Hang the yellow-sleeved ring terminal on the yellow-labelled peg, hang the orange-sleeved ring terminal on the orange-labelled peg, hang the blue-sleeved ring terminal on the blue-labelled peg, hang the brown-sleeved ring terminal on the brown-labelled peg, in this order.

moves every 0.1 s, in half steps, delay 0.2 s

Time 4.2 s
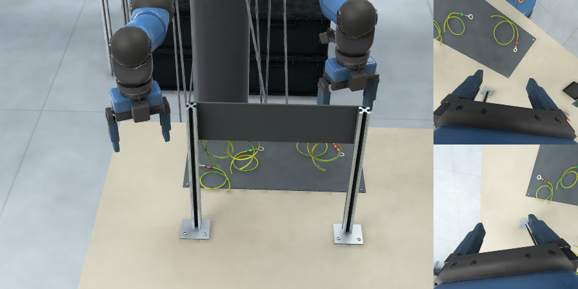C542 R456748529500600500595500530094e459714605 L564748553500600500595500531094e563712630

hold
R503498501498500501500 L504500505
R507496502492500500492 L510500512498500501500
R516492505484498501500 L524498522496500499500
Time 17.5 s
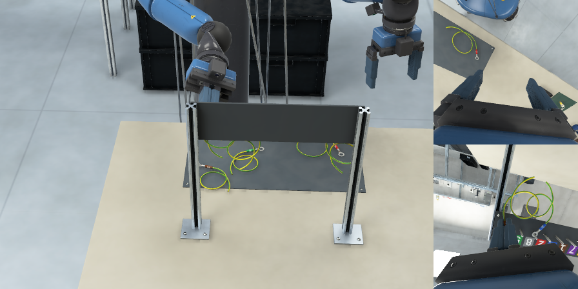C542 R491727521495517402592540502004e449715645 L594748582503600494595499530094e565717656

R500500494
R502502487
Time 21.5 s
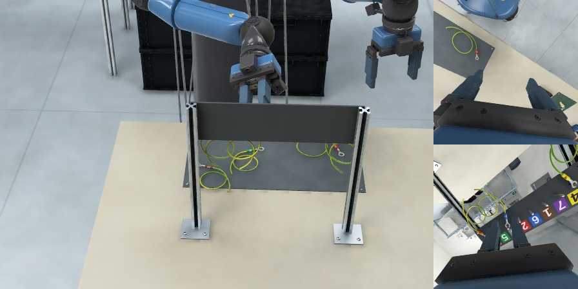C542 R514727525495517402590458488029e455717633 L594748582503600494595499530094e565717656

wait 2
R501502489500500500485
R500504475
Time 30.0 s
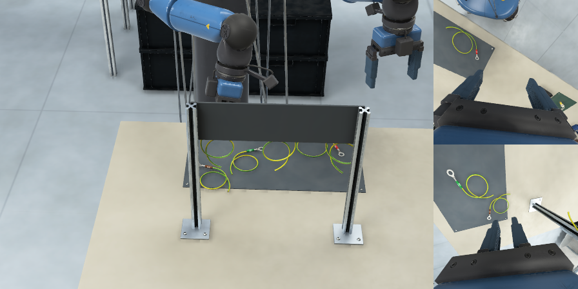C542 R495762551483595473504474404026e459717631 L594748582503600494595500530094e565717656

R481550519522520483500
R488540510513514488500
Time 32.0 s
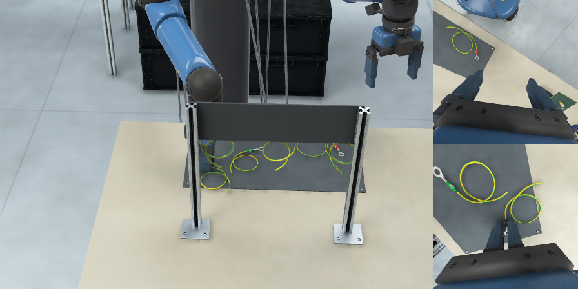C542 R489790556499600500479500402013e460717629 L594748582503600494595499530094e565717656

hold
hold
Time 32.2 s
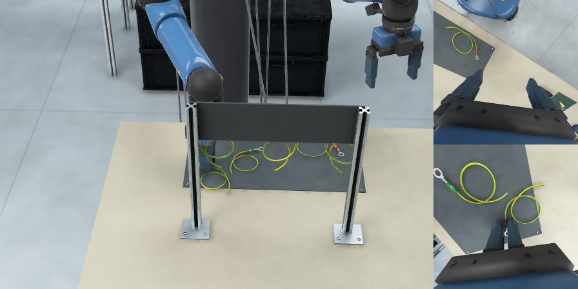C542 R489790556499600500479500402013e460717629 L594748582503600494595499530094e565717656

hold
hold
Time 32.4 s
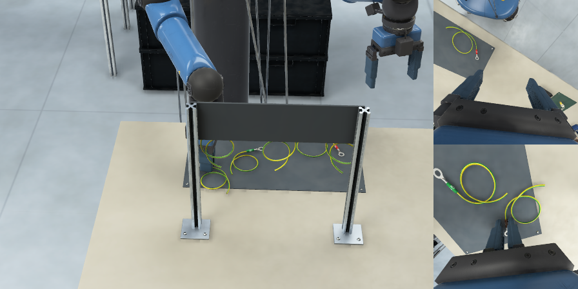C542 R489790556499600500479500402010e460717629 L594748582503600494595499530094e565717656

hold
hold
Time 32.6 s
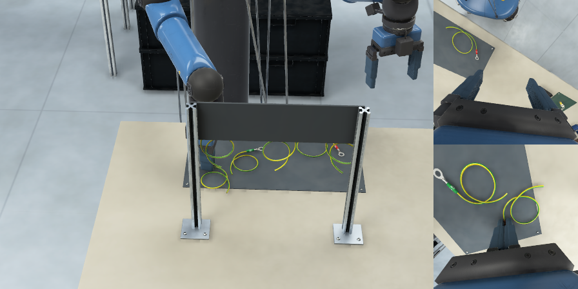C542 R489790556499600500479500402005e460717629 L594748582503600494595499530094e565717656

hold
R500492500498498501500
R498480501
R497462499497496503500
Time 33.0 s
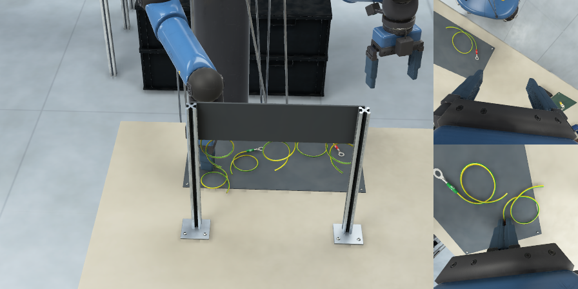C542 R489790556499600500479500402005e460717629 L594748582503600494595499530094e565717656

R499444496494492508500
R506430494488486514500
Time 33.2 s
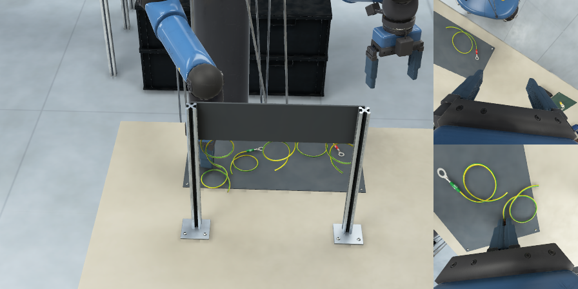C542 R489788556499600499480499402005e460717630 L594748582503600494595499530094e565717656

R516422491483480518500
R529420485478472524500
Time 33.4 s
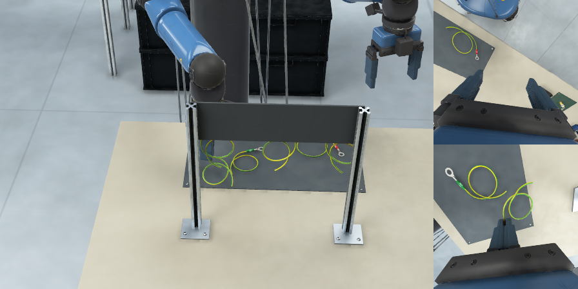C542 R489780555495600495484495401005e459717631 L594748582503600494595499530094e565717656

R538426480474466529500
R545434477472466532500
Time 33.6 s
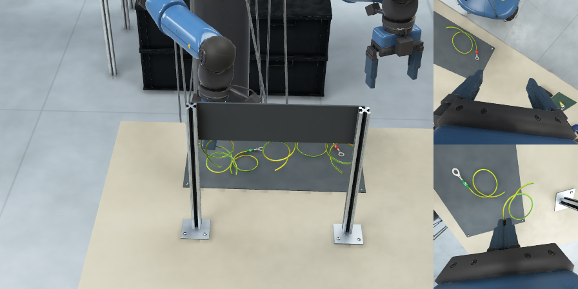C542 R491771554488598487493486401005e459717632 L594748582503600494595499530094e565717656

R549442476472466532500
R550448474472466530500
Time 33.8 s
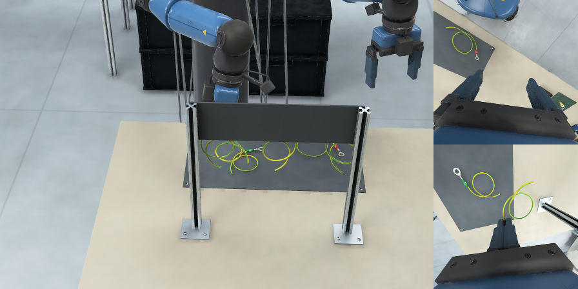C542 R496763552480594474509475403005e459717630 L594748582503600494595499530094e565717656

R550452474472464530500
R553452475470464531500
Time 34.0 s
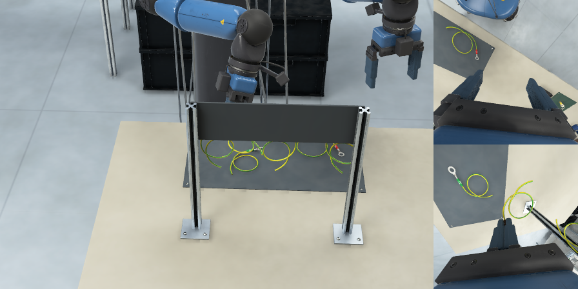C542 R500758550474590464521469407005e461717628 L594748582503600494595499530094e565717656

R554452477470466531500
R555452476472466530500
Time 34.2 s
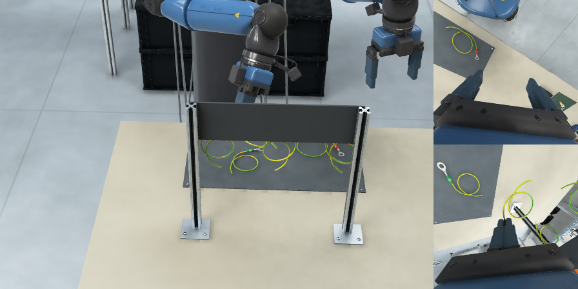C542 R507751546469579448541462417005e463717627 L594748582503600494595499530094e565717656

R555454476472464530500
R557452476470464531500
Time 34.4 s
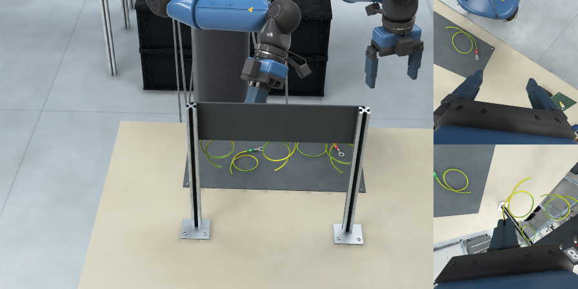C542 R514746544468569435556458429005e466717626 L594748582503600494595499530094e565717656

R557452476470466531500
R558454471472466530500
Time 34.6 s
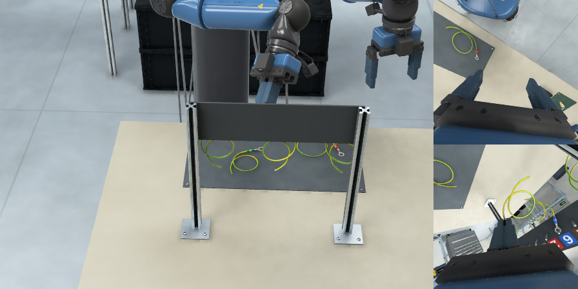C542 R520740541471557423570459442005e468717625 L594748582503600494595499530094e565717656

R556456465472464530500
R550462459474466529500
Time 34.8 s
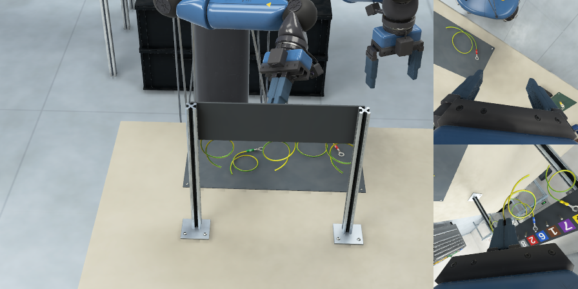C542 R525736539473548416579461453005e470717624 L594748582503600494595499530094e565717656

R544470453475470527500
R530480449481476519500
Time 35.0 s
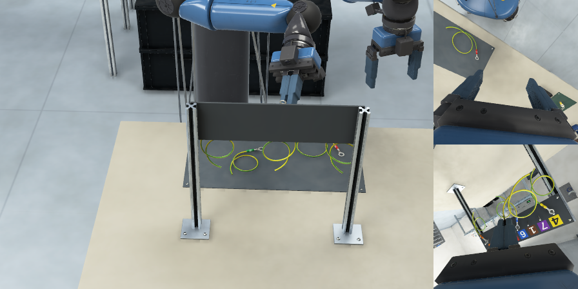C542 R531731535480535409589467468005e471717624 L594748582503600494595499530094e565717656

R515492449487484512500
R504500461494492506500
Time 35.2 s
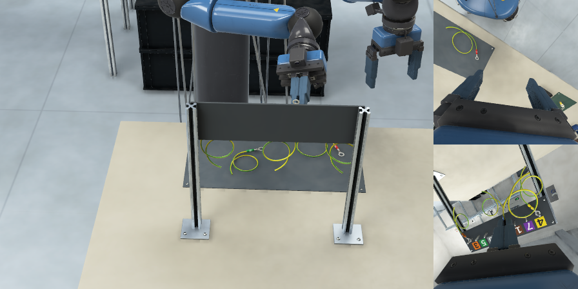C542 R538727529490522403596476484005e472716623 L594748582503600494595499530094e565717656

R500502475497496503500
hold
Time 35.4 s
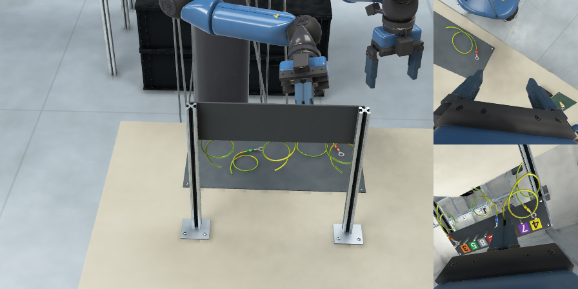C542 R539727523494518402597479490005e473716622 L594748582503600494595499530094e565717656

hold
R498500501
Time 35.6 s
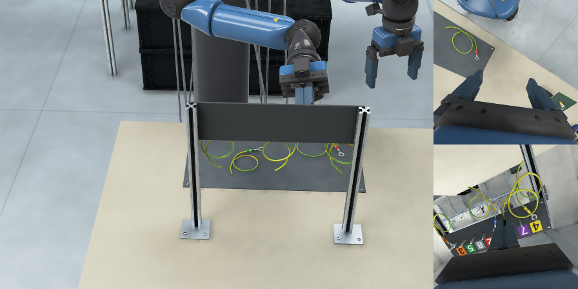C542 R539727521495517402598480491005e474716621 L594748582503600494595499530094e565717656

hold
hold
hold
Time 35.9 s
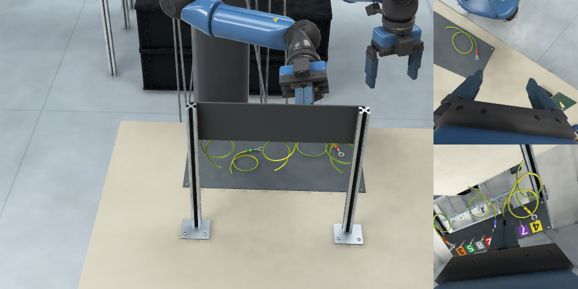C542 R539727521495517402598480491005e474716621 L594748582503600494595499530094e565717656

R500500494
R501500489
R499500484
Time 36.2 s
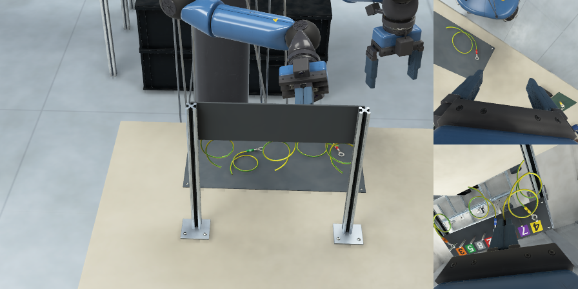C542 R539727521495517402598480491005e474716621 L594748582503600494595499530094e565717656

R498502480
R498504480
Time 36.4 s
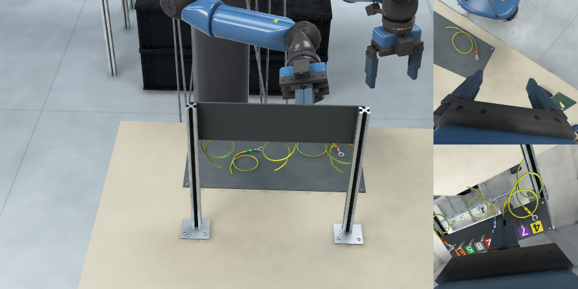C542 R539727520495517402598480491005e474716620 L594748582503600494595499530094e565717656

R499504484
R500502487
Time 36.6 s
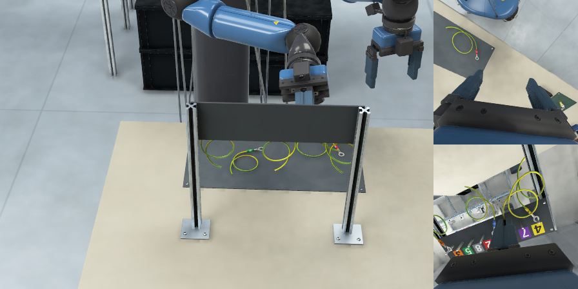C542 R539727517495517402597480491005e475716619 L594748582503600494595499530094e565717656

R500500492
R499500496
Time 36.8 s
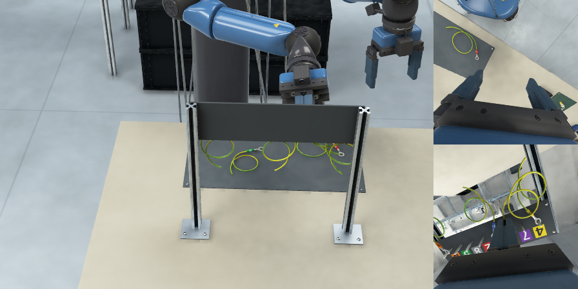C542 R539728516495517402598480491005e476715619 L594748582503600494595499530094e565717656

hold
hold
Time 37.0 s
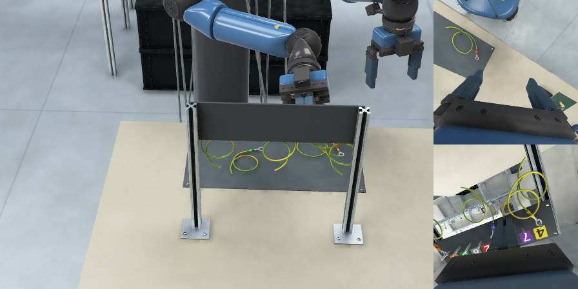C542 R539728515495517402597480491005e476715618 L594748582503600494595499530094e565717656

R500500500500500500510
hold
hold
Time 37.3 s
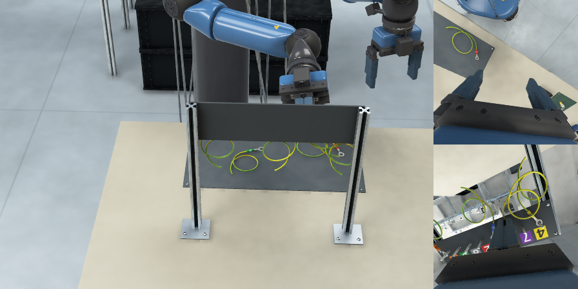C542 R539728514495517402597480491005e476715618 L594748582503600494595499530094e565717656

hold
R502498506
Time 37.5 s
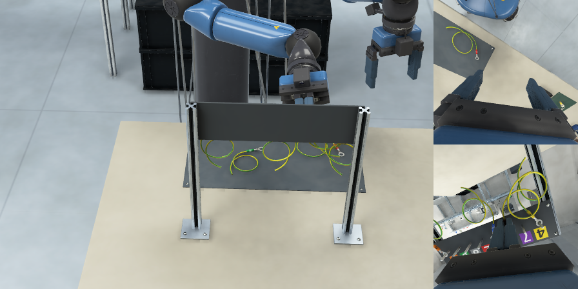C542 R539728514495517402597480491013e476715618 L594748582503600494595499530094e565717656

R502498512
R501496525
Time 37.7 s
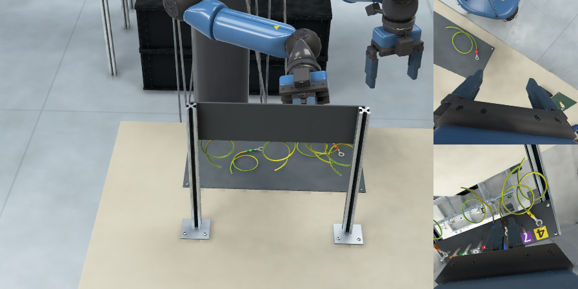C542 R539728514495517402597480491015e476715618 L594748582503600494595499530094e565717656

R501492542
R502492558500500500521
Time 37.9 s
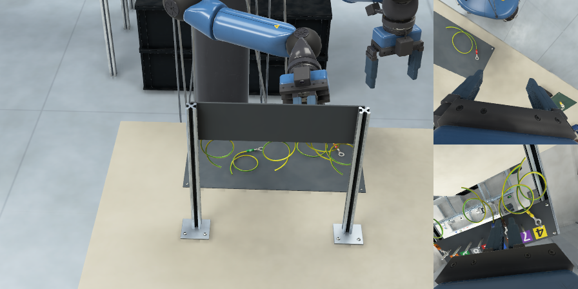C542 R539728515495517402598480491015e476715618 L594748582503600494595499530094e565717656

R503494570
R505496570498500501539
